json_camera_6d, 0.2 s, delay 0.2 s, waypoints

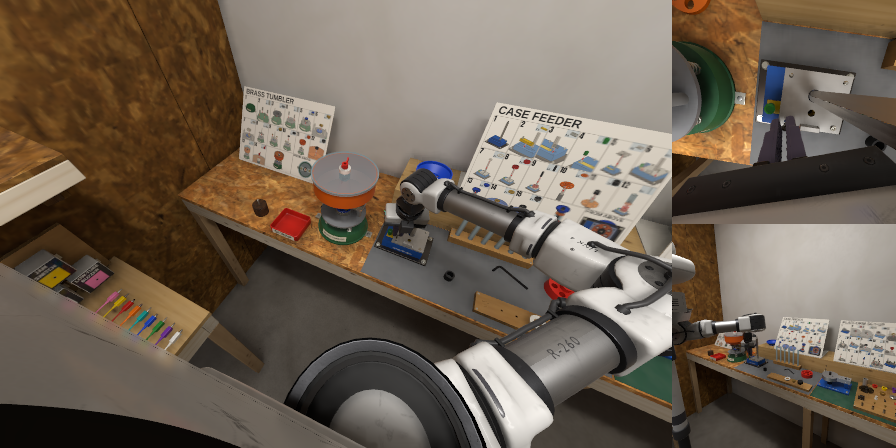R 189 24 742, 2 48 88, 100 7 -6, 8. Base. Camera 669, 0 -64 -77
{"arm": {"position": [0.189, 0.024, 0.742], "rotation": [0.087, -0.875, 0.475, 0.996, 0.068, -0.058], "gripper": 0.008}, "base": [0.000, 0.000, 0.000]}

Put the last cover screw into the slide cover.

{"arm": {"position": [0.191, 0.029, 0.750], "rotation": [0.087, -0.875, 0.475, 0.996, 0.068, -0.058], "gripper": 0.007}, "base": [0.000, 0.001, 0.000]}
